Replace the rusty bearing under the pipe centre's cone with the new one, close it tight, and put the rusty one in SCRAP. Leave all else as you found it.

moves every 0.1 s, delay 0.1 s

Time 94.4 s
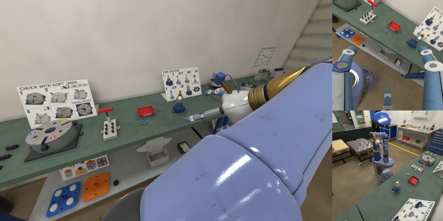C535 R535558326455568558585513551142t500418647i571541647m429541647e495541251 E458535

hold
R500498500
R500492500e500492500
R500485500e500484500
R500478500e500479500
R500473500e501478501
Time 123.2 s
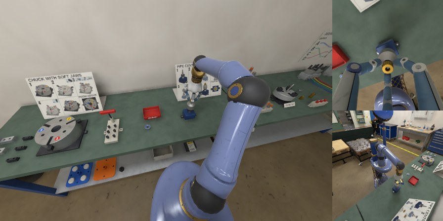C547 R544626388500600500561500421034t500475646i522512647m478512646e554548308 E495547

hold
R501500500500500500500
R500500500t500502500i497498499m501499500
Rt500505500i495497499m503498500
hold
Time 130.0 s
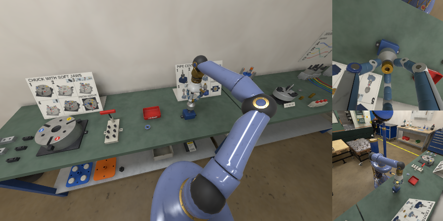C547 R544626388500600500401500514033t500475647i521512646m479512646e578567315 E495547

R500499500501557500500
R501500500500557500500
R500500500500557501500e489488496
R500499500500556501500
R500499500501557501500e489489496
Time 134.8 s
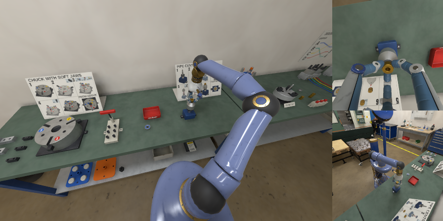C547 R544625388500600500402500522021t500483646i516509646m483509646e579567315 E495547

R499501500500444500500
R499500500500444499500e508515506
R498501500500444499500
R499501500500443500500
R499500499500443500500e505513506
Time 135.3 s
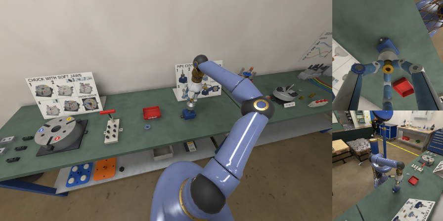C547 R544625388500600500431500428021t500483646i516509646m483509645e583574317 E495547

R499501499499443499500
R499501499500444499500e503513507
R499501499500447500500
R499501499499466500500
R499501499499487500500
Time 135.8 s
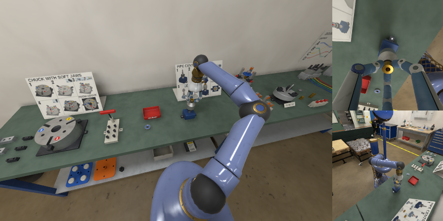C547 R544625388500600500517500401021t500483646i516509646m483509645e584580320 E495547

hold
hold
R499501499500501500500t500510496i489493494m512495495
Rt500503499i496497499m504498499
Rt500499500i501500500m499500500
Rt500499500i501501500m499501500
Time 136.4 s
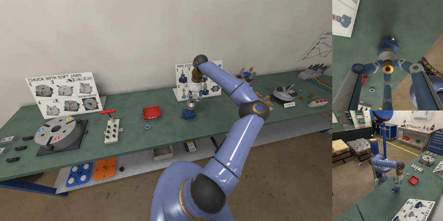C547 R544625388500600500517500402023t500481647i517509646m483509646e584580320 E495547

Rt500499500i501501500m498501500
Rt500498500i501501500m498501500
Rt500496500i503502500m497502500
Rt500496499m499501499
Rm499501500
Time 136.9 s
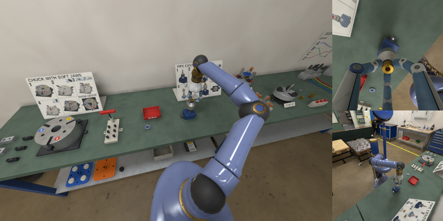C547 R544625388500600500517500401031t500476646i521512646m480511645e584580320 E495547

hold
R500499500500504500500t500499500m499501501
R500499500500523500500m499501501e499497499
R500499500500544500500
R500500500500555500500
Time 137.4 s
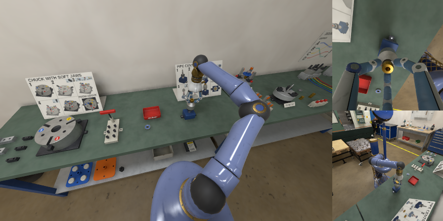C547 R544625388500600500485500401033t500475646i521512647m479512646e584578319 E495547

R500500500500557500500e497489494
R500499500501557500500m500501500
R501499500501556500500
R500499499500556501500e495488495
R500499500500557501500
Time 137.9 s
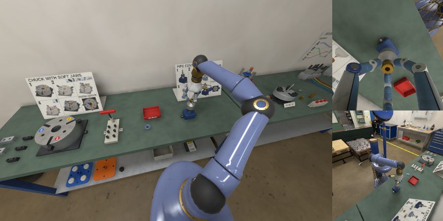C547 R544625388500600500407500464033t500475646i521512647m479513647e581571316 E495547

R500499500500556501500
R500499500501556500500e493488495
R500499500500556500500
R500500500500556501500
R500499500501556501500e490487495
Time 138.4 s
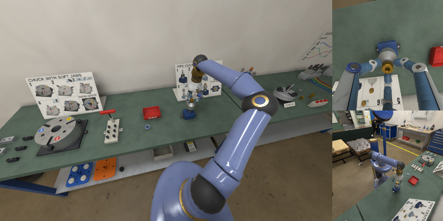C547 R543625388500600500421500562033t500475646i521512647m479513647e576564314 E495547

R501499500500557500500
R501499500500556500500
R499499500501557501500e489487495
R500499499501556501500
R501500500500557501500e489490497
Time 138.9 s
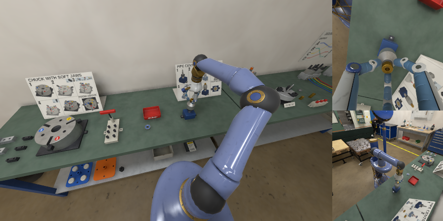C547 R544625388500600500514500599033t500475646i521512647m479513647e570557311 E495547

R500499500500556500500
R500499500500557500500
R500499500501557500500e488492497
R500499500501557500500
R500499500501556501500
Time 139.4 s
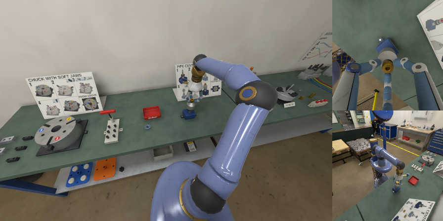C547 R544624388500600500596500528033t500475646i521512647m479513647e563552309 E495547

R500499500501556501500
R500499500500556500500e489494498
R500499500500552500500
R500500500500533500500
hold
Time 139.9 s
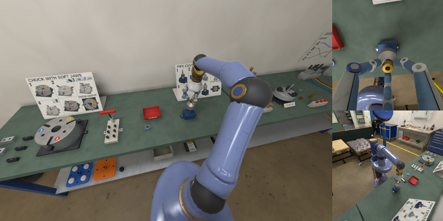C547 R544624388500600500587500450033t500475646i521512647m479513647e557549309 E495547

R500500500500502500500
hold
hold
Rt500502500i498499500m502498500
Rt500504500i496498500m504497500
Ri496498500
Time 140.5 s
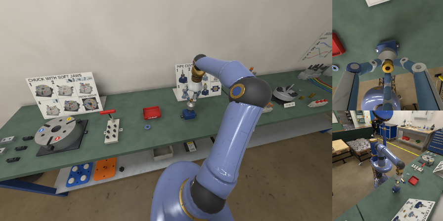C547 R544624388500600500586500449030t500477646i520511647m480512647e557549309 E495547

Rt500504500i496498500m504497500
Rt500504500i496498500m504498500
Ri499500500m501500500
Rt500501499i496498498m504498498
Rt500506497i490494495m510494495
Rt500511495i484491491m516490491
Rt500512495i483490491m517490491
R500499500500496500500i484491491m516491491
R500499500500477500500
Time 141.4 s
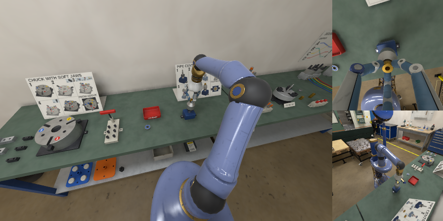C547 R544624388500600500587500451021t500481646i516509646m484509646e557549309 E495547

R500499500500456500500e511505501
R500499500500446500500
R500499500500444500500
R500500500500443499500e514508503
R500500500500443499500
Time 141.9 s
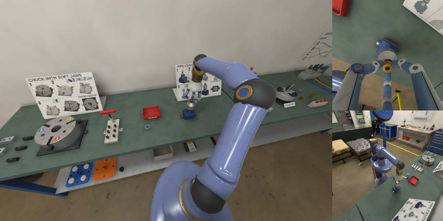C547 R544624388500600500591500540021t500482646i516509646m484509646e563552309 E495547

R500500500499444500500
R500500500499444500500e514510504
R500500500500443500500
R500500500500443500500e514512504
R500500500500443499500
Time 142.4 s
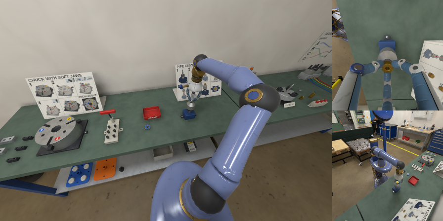C547 R544624388500600500512500599021t500482646i515510646m484509646e571557311 E495547

R500500500500443499500i486490492e513513505
R500500500499444499500
R500500500499443500500
R499500500500444500500e511514506
R500500500500444500500
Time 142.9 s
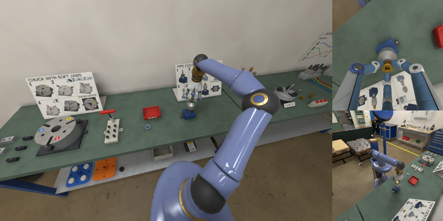C547 R544624388500600500420500560021t500481646i516509646m484509646e577564314 E495547

R500500500500443499500
R500500500500443499500e509514507
R500500500499444499500
R500500500499443500500
R499499500500444500500e506514506
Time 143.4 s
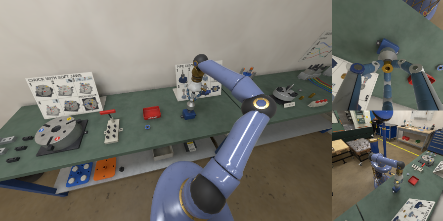C547 R544624388500600500408500461021t500481646i516509646m484509646e581571317 E495547

R500498500500443500500
R499498500500443499500e504513506
R499498500500443499500
R500497500500443500500
R500498500500447500500e503511505
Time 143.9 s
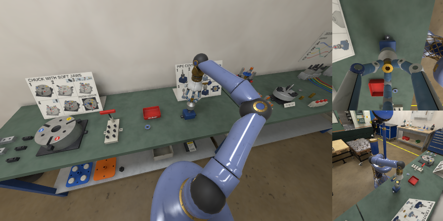C547 R544623388500600500487500401021t500481646i516508646m484509646e583577319 E495547

R500499500500466500500
hold
R500499499500498500500
hold
hold
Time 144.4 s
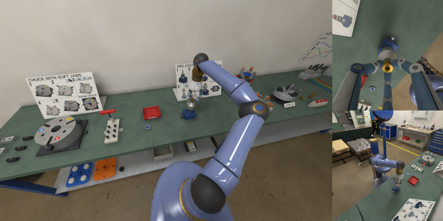C547 R544623388500600500517500402021t500481646i516508646m484509646e584579320 E495547

R499494500500504500500
R498489499500508500500
R493484495500513500500
R486482491500517500500e490478492
R475487484500518500500e490476490
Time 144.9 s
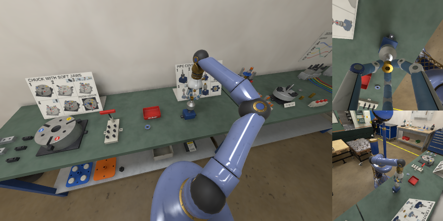C547 R540617386500600500500500400021t500481646i516508646m484509646e581574318 E495547

R467496478500519500500t500512494i485492492m515490492e493481491
R464503475500519500500e494487494
R464507476500519501500
R468516479500518501500
R474526482499518501500
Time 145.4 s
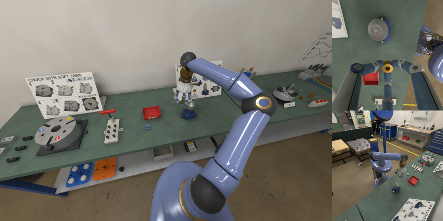C547 R523619374501600501466501406021t500482646i516509646m484509646e578566315 E495547

R483534489499518501500
R490539494500519501500
R496541497500519501500e504508505
R499540499500518501500e504510506
R501541500500518501500e502509506
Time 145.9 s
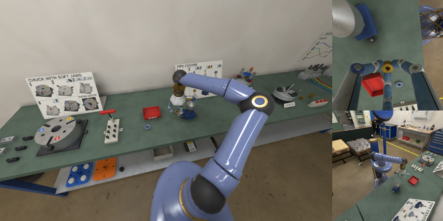C547 R518640371500600500436500423021t500482646i516509646m484509646e578568317 E495547

R501541500500518500500e501509507
R500538500501518500500e500509508
R500536500501518500500
R500528500500518501500
R500520500500517501500
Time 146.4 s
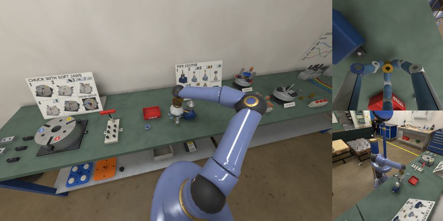C547 R518660371500600500414500448021t500482646i516509646m484509646e577573321 E495547

R501512500500512500500
R500508500
R500504500
R500501500501500500500
hold
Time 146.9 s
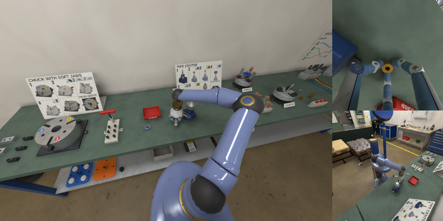C547 R518664371500600500409500458021t500481646i516509646m484509646e576573322 E495547

hold
R500502500t500509496i489494495m511493494
Rt500503499i496498499m504497499
Rt500499500i501500500m499500500
Rt500499500i501501500m499501500
Rt500498500i501501500m499501500
Rt500498500i502501500m498501500
Rt500494500i506504500m494504500
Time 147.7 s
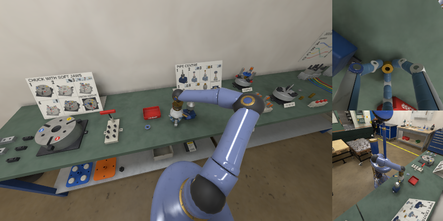C547 R518664371500600500409500458025t500478646i517509646m483510646e577573322 E495547

Rt500489500i513508500m487508500
R500500500t500482500i520512500m480512500
Rt500476500i525515500m475514499
Ri522513499m478513499
Rt500494500i517510499m487508499
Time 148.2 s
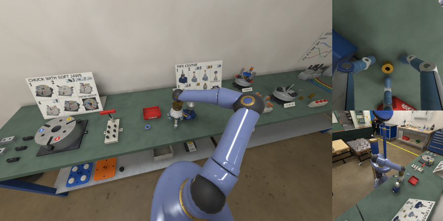C547 R518664371500600500409500458078t500454646i541523645m458524645e577573322 E495547

Rt500502501m501500501
Ri500500501m507496502
Ri492495501
Rt500504499m505497500
Rt500510498i486492500m512493498
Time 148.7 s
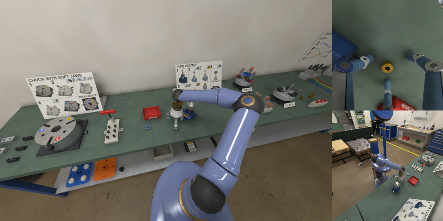C547 R518664371500600500409500458079t500456647i543525646m458524647e577573322 E495547

Rt500515497i482490498m519489496
R500499500t500496501i497498501m500500501
R500493500
R500484500
R500470500500504500500m496502500e500489491
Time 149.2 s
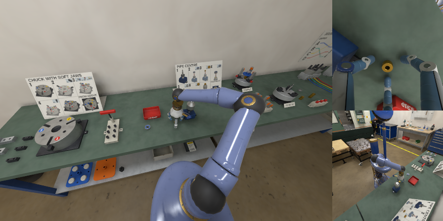C547 R518661371500600500409500458070t500456647i537521647m463522647e576572321 E495547

R500458500499509500500e498484487
R500450500500514500500i501501500e495478484
R500447500500517500500
R502447501499519500500
R505447503499520500500
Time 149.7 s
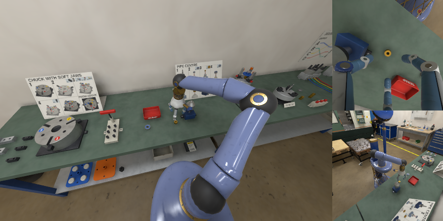C547 R518635371500600500402500483073t500455647i539522647m462522647e573560312 E495547

R513452509500520500500e493485488
R524460515500519500500e497493493
R535474523499520500500e501500499
R542487528500520500500
R543500529500520500500
